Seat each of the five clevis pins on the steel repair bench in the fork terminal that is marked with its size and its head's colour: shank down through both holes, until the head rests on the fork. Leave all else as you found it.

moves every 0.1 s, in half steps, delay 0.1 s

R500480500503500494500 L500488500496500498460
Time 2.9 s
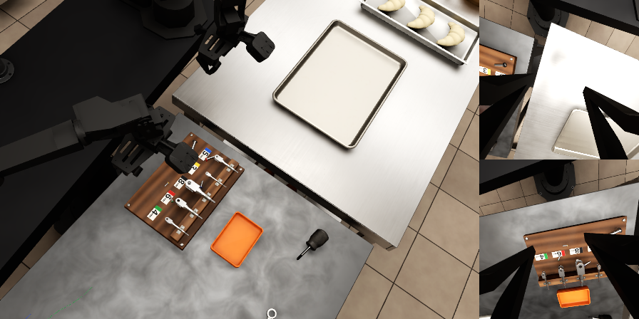C564 R476701340498600499549502587066 L512692400499600502550499587066

R494476494516478490500 L496490490489478503460
R482468484540442484500 L492496474477444505463
R470458465560414467500 L485516456471414514500
R459454445572406451500 L480538439470400518500
R449464432569414434500 L476550429473396523500
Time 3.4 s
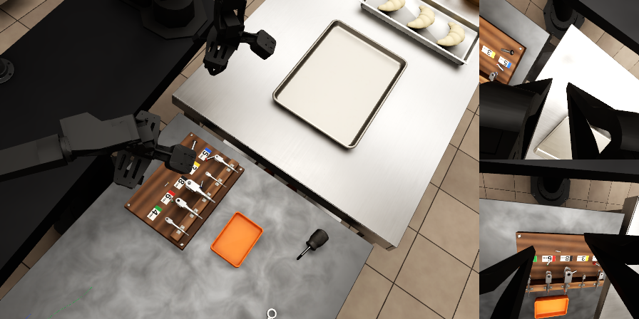C564 R472701336503597525507475597066 L511696394496599490511510599020

R436472428563424418500 L473554420474394528500
R428474425549442401500 L471558417478396532500
R427474421532462386500 L471554414478398535500
R435474418504486380500 L469552416478398538500
R445476417476508382500 L471550417479398539500
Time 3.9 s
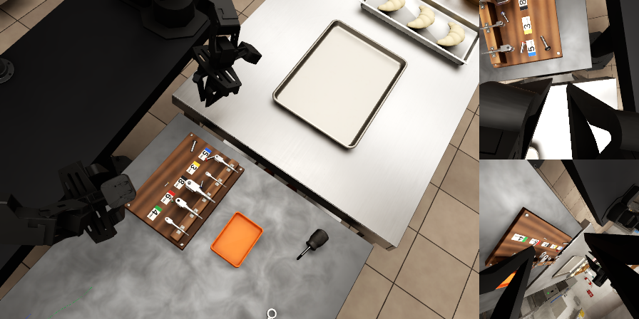C564 R459699320540570560440470574066 L506708378491595469436518575020

R459478434469520407500 L472548422481404541500
R475484457479518446500 L473548429484416538500
L479542446487438529500
L488532467
L495520486496486507500
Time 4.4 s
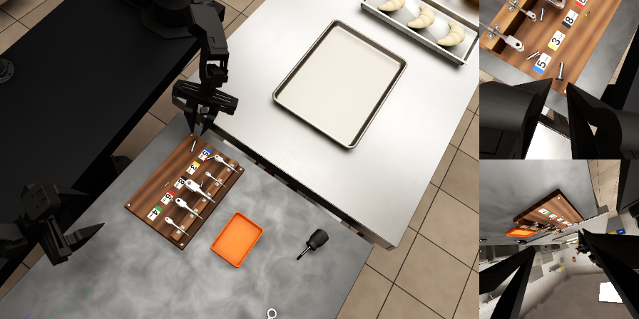C564 R454698312569555547441505581066 L502718366490589455404503528020

L500512494
hold
hold
hold
hold
hold
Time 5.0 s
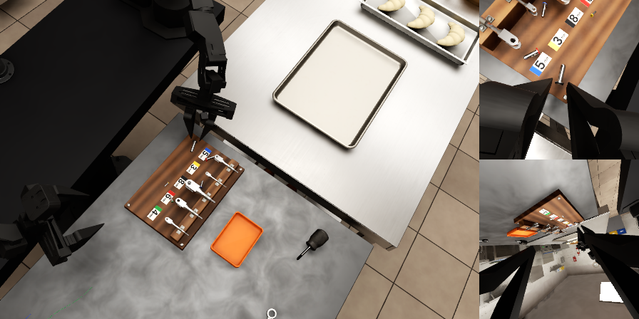C564 R454698312569555547441504581066 L502720365490589455404503526020

L499500499497500500500
L497504500
L496512498
L496518498
L496516498
L496510498
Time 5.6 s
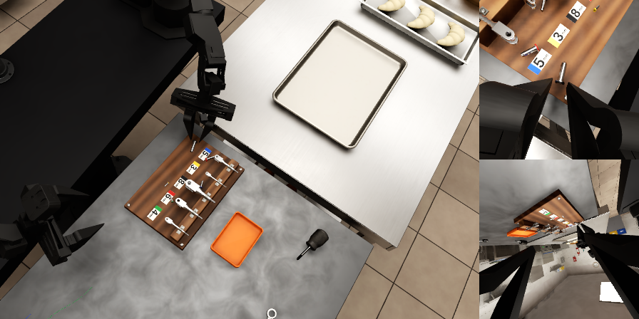C564 R454698312569555547442504581066 L501724365490588454404503526020

L499506499
L499504499
hold
hold
L496502498500502500500
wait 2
L496502498500502500480
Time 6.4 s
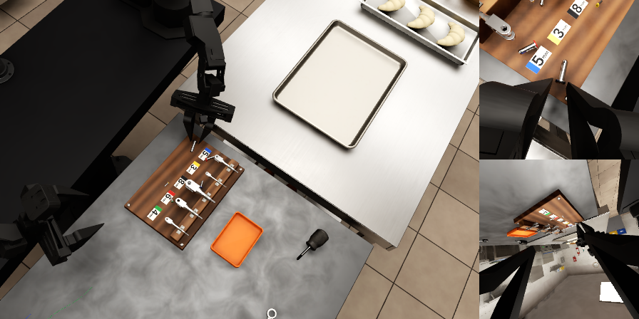C564 R454698312569555547442504581066 L501724365490588454404503526019

hold
R500486500
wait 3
L495474483493518493504
L495450469485536481500
L493434452475564466500
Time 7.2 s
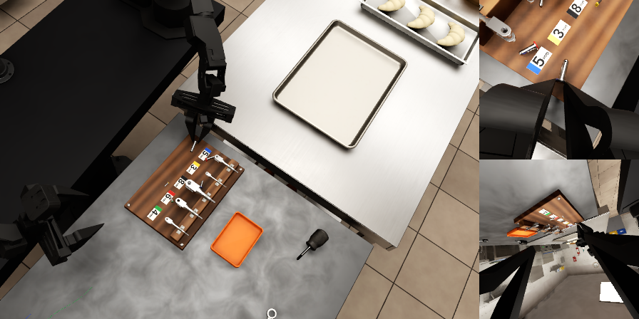C564 R454698312569555547441504581066 L502723365490588454406507534012

L491428442467586454500
L490432438463598444500
L490440438460602438500
L489442439460600435500
L489444442458598433500
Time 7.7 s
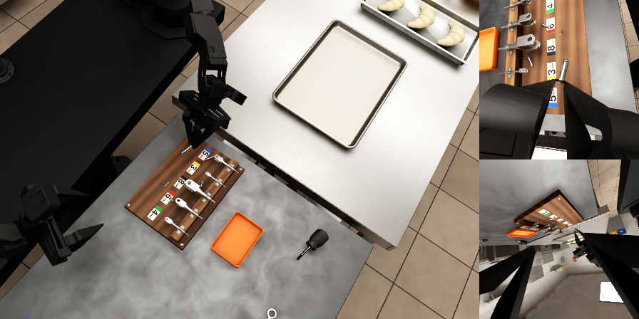C564 R454698312569555547441504581066 L500714355487581443459548578012

L489446442458594430500
L489448442458592427500
L490446440458590424500
L489444439455588421500
L490444438455586418500
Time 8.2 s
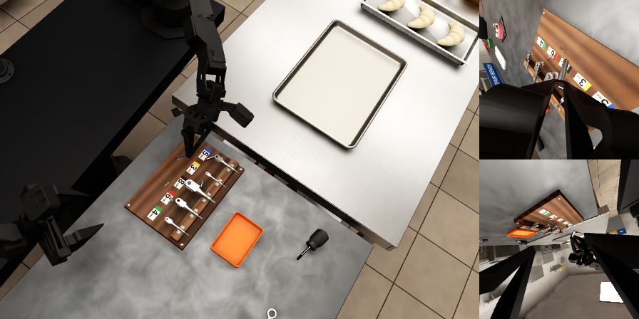C564 R454698312569555547441504581066 L498708345485573433545565561012

L491444439454584417500
L491444439455580413500
L491446442455578413500
L491450445457572414500
L491458450459564420500
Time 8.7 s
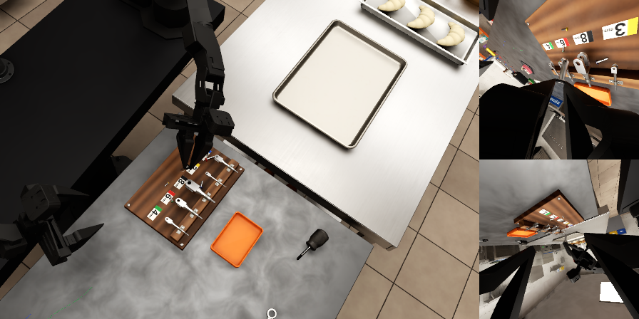C564 R454698312569555547441504581066 L497702334484563424597525501012

L501472466469542444500
L506488483481522471500
L510500496
L513510505497502500500
L511512506
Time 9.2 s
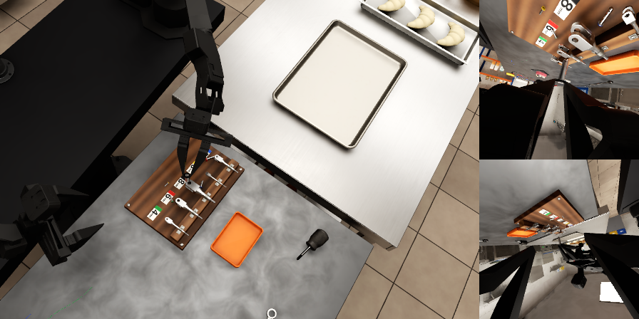C564 R454698312569555547441504581066 L497703331483558420598499479012

L507504504
hold
hold
L501490499
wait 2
L503496500497500500500
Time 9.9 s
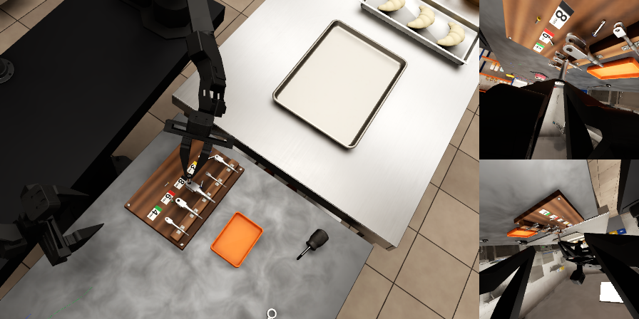C564 R454698312569555547441504581066 L498705332483558421598500479012

L506502500497502500500
L506506500
L507504502499502501500
L506500503
L504496502
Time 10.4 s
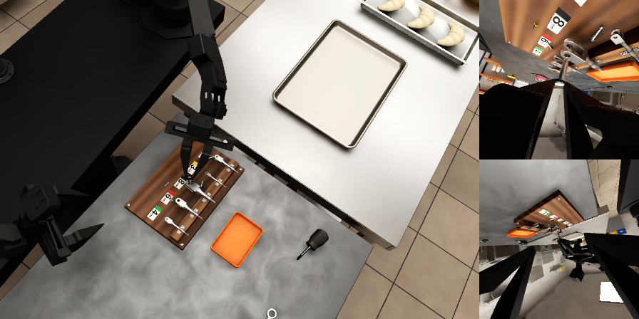C564 R454698312569555547441504581066 L498707332481558421597500477012

L503498500
L501500499
hold
L503496500
hold
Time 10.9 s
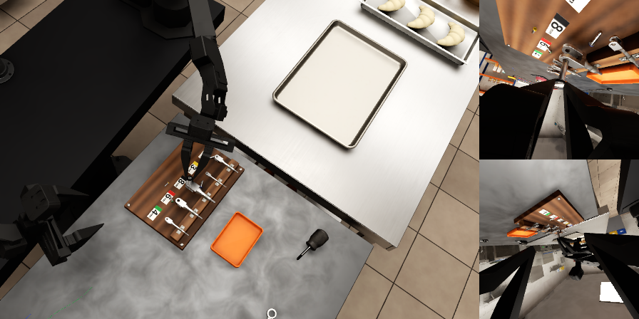C564 R454698312569555547441504581066 L498709332481559421597501477012

hold
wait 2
L504496499497498500505
L506502500
L506508500
L506510500
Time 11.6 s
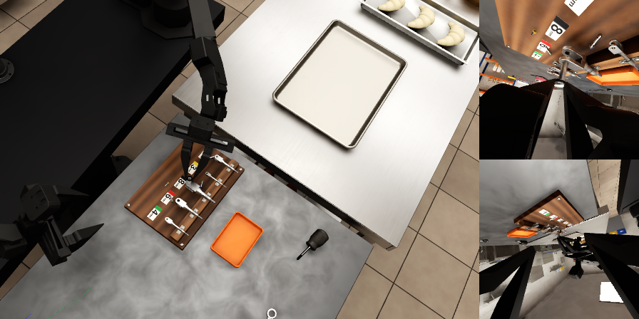C564 R454698312569555547441504581066 L498710332481559421597501477012

L506512500
L506512500
L506514500
L506516500
L506514500
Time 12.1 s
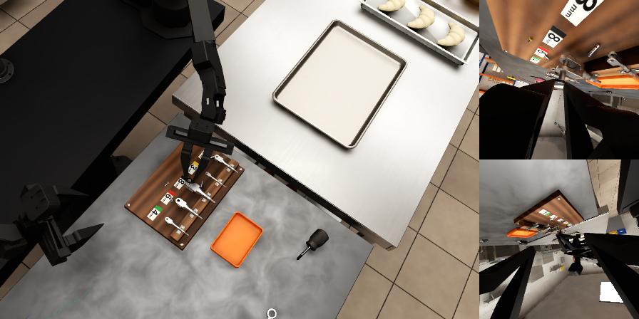C564 R454699312569555547441504581066 L498714332481558421597501477012

hold
hold
hold
hold
L502472496494500500500
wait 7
L502472496494500500510
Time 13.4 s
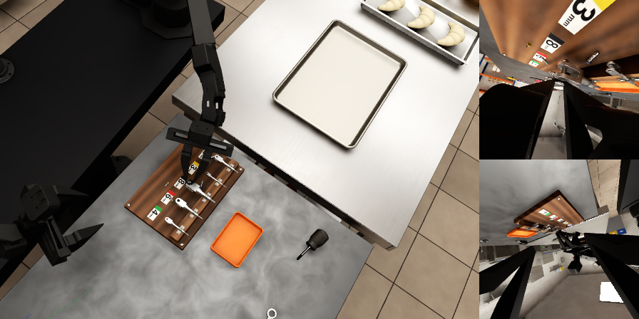C564 R454699312569555547441504581066 L498715332481558421597501477012

L502472496494500500508
hold
hold
hold
hold
L500450503502488520492
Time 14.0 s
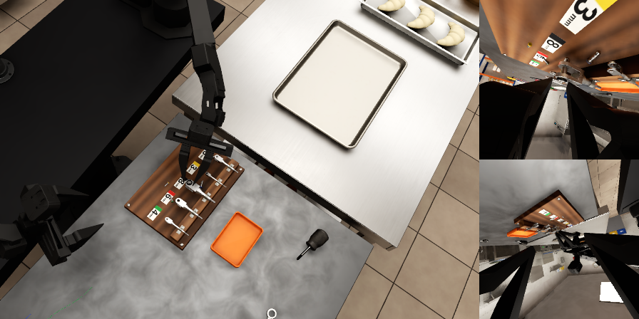C564 R454699312569555547441504581066 L498715332480558421597501477020

L497434508508476543500
L488444511521462571497
L479458507529454586494
L472466502538446594500
L470474498543442594509
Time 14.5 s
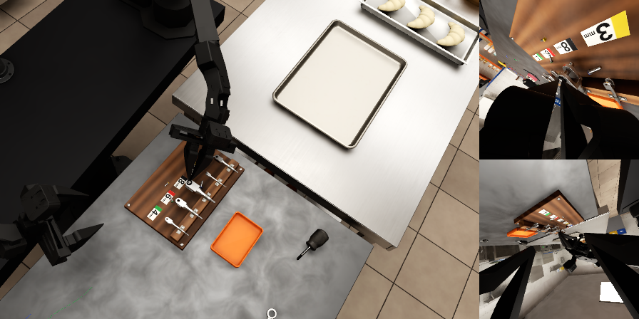C564 R454699312569555547442504581066 L497713335474561425590544505003

L477486497549438592500
L480492497553436587500
L479492495555434583500
L475492497558432580500
L475492497561428575500
